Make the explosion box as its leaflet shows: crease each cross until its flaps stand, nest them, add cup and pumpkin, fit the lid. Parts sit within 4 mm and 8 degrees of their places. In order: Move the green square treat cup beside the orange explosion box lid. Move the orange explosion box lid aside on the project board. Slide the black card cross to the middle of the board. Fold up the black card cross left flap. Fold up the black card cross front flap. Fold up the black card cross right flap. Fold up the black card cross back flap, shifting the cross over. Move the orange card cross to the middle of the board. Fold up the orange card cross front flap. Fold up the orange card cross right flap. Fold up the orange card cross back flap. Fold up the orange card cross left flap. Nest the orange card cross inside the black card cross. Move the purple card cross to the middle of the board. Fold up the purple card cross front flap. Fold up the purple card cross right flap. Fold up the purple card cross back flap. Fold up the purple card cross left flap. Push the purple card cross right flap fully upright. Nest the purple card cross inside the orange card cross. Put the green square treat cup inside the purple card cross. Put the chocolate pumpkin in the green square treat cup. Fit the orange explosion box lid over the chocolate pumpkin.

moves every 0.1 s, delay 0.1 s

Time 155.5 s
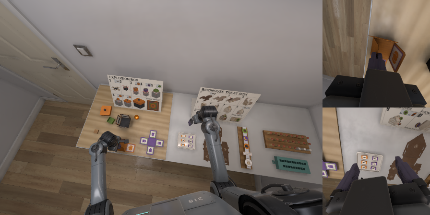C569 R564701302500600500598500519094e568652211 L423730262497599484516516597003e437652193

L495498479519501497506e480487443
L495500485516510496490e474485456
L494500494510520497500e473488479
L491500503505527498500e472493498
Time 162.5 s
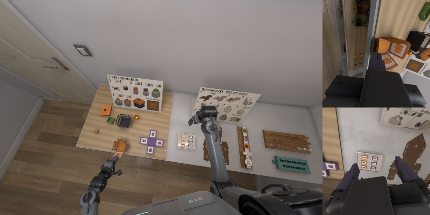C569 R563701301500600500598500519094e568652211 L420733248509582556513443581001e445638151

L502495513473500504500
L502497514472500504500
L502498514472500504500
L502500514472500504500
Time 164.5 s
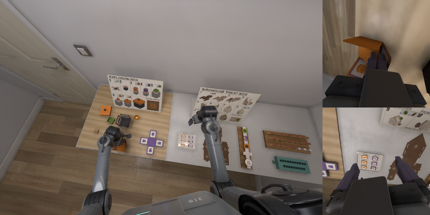C569 R564701301500600500598500519094e568652211 L424739271496597477515523596007e434651203

hold
hold
hold
hold
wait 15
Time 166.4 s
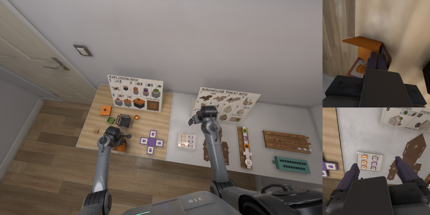C569 R564701301500600500598500519094e568652211 L424740271496597478515523596007e434651202

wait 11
L500501500
hold
hold
hold
hold
hold
hold
hold
hold
hold
L500493497
L499486494502500500500
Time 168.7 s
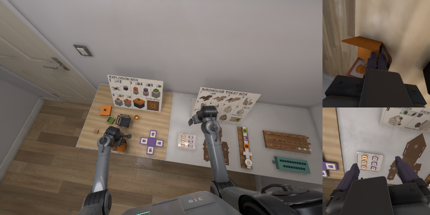C569 R564701301500600500598500519094e568652211 L424740271496597478515523596007e434651202

L499484490
L498484486502501499506
L497486483502501499506
L497488480503500500506
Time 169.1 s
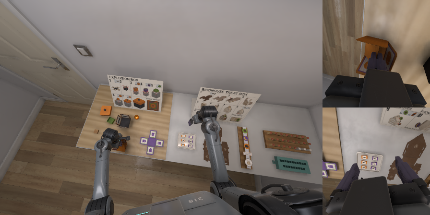C569 R564701302500600500598500519094e568652211 L423732266497598481516519597003e439652193

L497492480508500499506
L497496481512500498506
L498499484514500498490e502492464
L499500488512500498500
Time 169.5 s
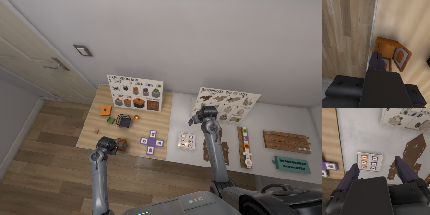C569 R564701301500600500598500519094e568652211 L422729258499600494516506599000e442650178

L499501493507500499500
hold
hold
hold
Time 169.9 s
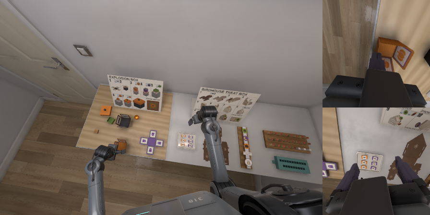C569 R564701302500600500598500519094e568652211 L421729256501600503516497599000e442648173

hold
L500501500500500500522
hold
hold
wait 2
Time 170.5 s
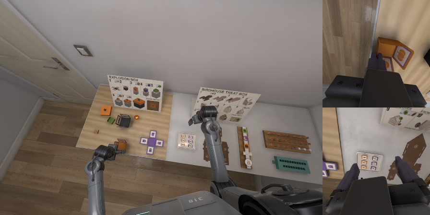C569 R564701301500600500598500519094e568652211 L421729256501600503516497599018e442649173

hold
L500498500
L500492502499500500500
L501488506497500500500
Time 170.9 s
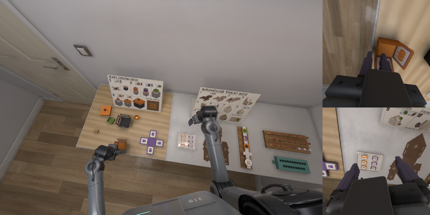C569 R564701301500600500598500519094e568652211 L421729256501600503515497599022e443649174

L503491520493500501500
L504497534488500502500
L505499542485500503500
L506500541484500503500
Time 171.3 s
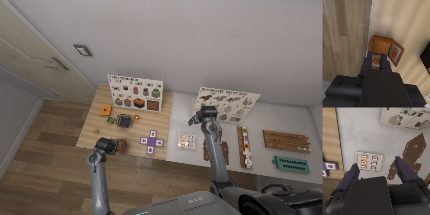C569 R564701301500600500598500519094e568652211 L422726264499600493515507599022e443651185

L505503531487499502500
L503506520491499501500
L501511507495500501500
L500512500
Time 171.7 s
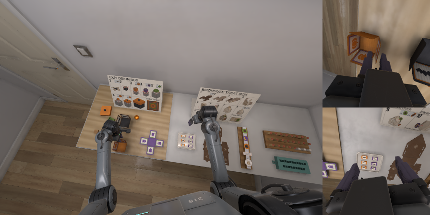C569 R564701302500600500598500519094e568652211 L425727277496596473514527595022e439651208

L499508497
hold
hold
hold
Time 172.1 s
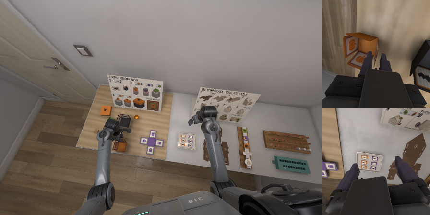C569 R564701301500600500598500519094e568652211 L424731277495596472514528595022e437651209

L500500500500500500478
hold
hold
hold
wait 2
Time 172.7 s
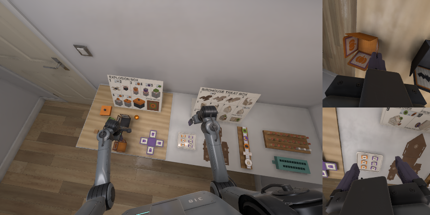C569 R564701301500600500598500519094e568652211 L424731277495596472514528595000e437651209

L500495500
L500487500
L501475500
L501464501
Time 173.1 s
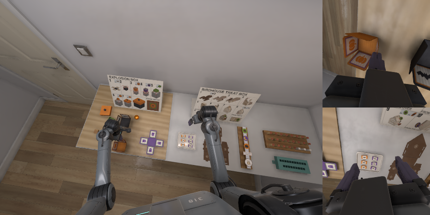C569 R564701301500600500598500519094e568652211 L424728277495596472514528595000e438651208

L502459504500506500500
L503458511500515500500e516499510
L505467518499524500500e509498517
L508483524499530500500
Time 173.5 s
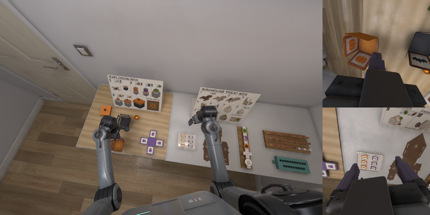C569 R564701301500600500598500519094e568652211 L425711279493596474524527593000e446651208

L509495525499533500500
L509499527500534500500
L509500527500535500500
L509500527500535500500
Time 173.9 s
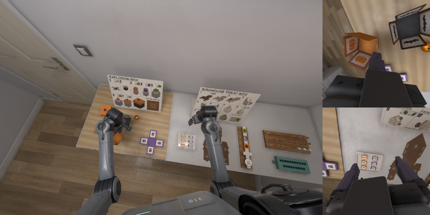C569 R564701301500600500598500519094e568652211 L430706292479596481569528566000e441650218

L509500527500534500500
L510500528500534499500
L510500527500533499500
L510500525500531500500
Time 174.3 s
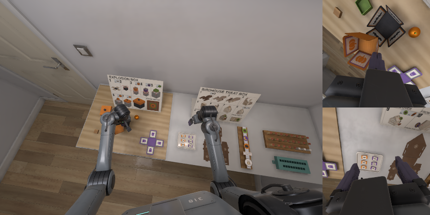C569 R564701301500600500598500519094e568652211 L434707304473596494593528522000e434646227

L508500521500526500500e485489520
L506500516500519500500
L504499510500512499500
L501500503500505499500
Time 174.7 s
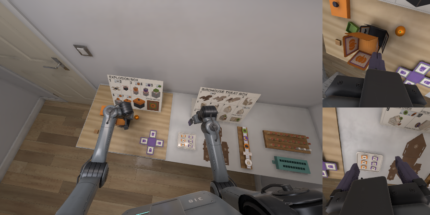C569 R564701302500600500598500519094e568652211 L437707312471596503595529488000e429642233

hold
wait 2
L501500500
hold
L502500501
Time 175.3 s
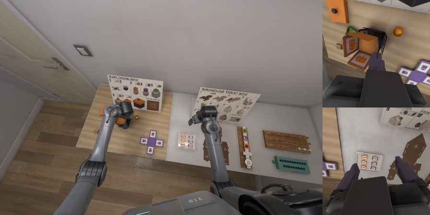C569 R564701301500600500598500519094e568652211 L437707313472596504595528486000e429642233

hold
hold
hold
L498509499500502500500
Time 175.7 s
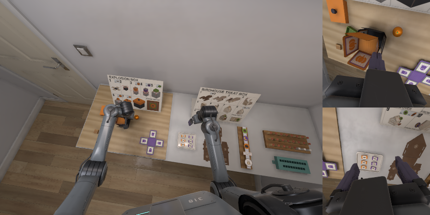C569 R564701301500600500598500519094e568652211 L438707313472596504595528486000e429642234

L497519498
L497526498500501500500
L500531500
L500532500
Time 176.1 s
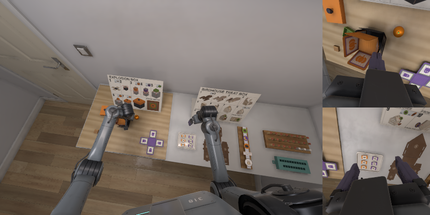C569 R564701301500600500598500519094e568652211 L437716312472596504595528484000e423639236

L498528500500501498500
L497521500500501495500
L496514501499500492500
L495510501499500491500
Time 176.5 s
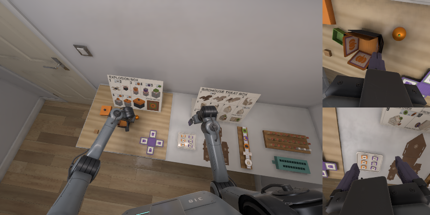C569 R564701301500600500598500519094e568652211 L436727312477597504596523483000e421638238

L495508501499500490500
L495505500499500491500
L496501500499500492500
hold
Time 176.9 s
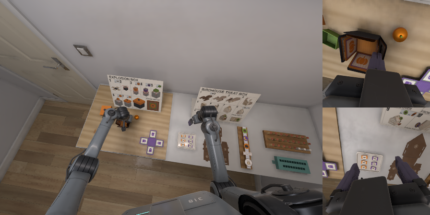C569 R564701301500600500598500519094e568652211 L434730313489599502598511483000e421637238

hold
hold
hold
hold
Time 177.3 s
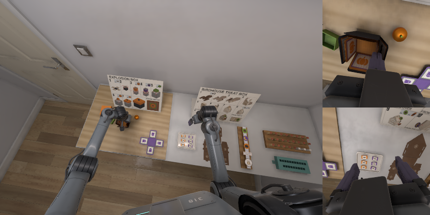C569 R564701301500600500598500519094e568652211 L434730313493600502598507483000e420637238

hold
L499500500
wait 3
L500500500500500500510
L500500500500500500508
hold
hold
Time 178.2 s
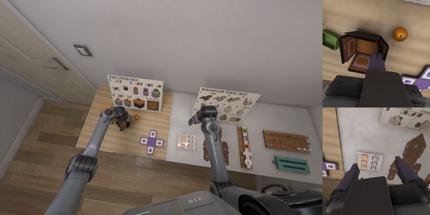C569 R564701301500600500598500519094e568652211 L434730313493600502598507483000e420637238

hold
hold
hold
hold
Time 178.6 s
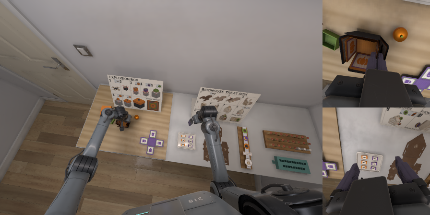C569 R564701301500600500598500519094e568652211 L434730313493600502598507483006e420637238

L500497500
L500492500
L500489500
L501488500
L501491500
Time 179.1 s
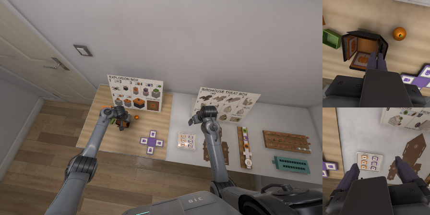C569 R564701301500600500598500519094e568652211 L434726313493600502598507483006e420637237

hold
hold
hold
L504498494500500499540
